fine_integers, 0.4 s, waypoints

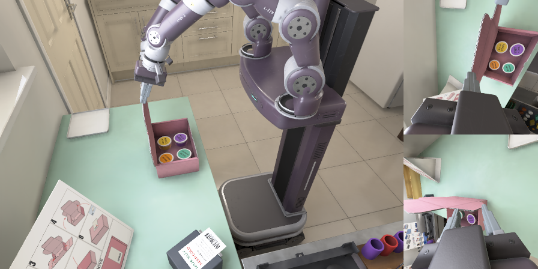R 528 -176 211, 24 59 -77, 20 -81 -56, 50. L 528 20 307, 39 0 -92, -92 0 -39, 0. Base. Camera 469 799 833, -13 -72 -68, -98 20 -3
52778,-17583,21106,-24839,-1549,-3950,5027,52821,1985,30656,-20065,19996,-4066,0,0,0,0

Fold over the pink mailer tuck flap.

52855,-17586,21084,-24841,-1548,-3944,5027,50564,1962,29589,-20183,20041,-4003,0,3,5,-3
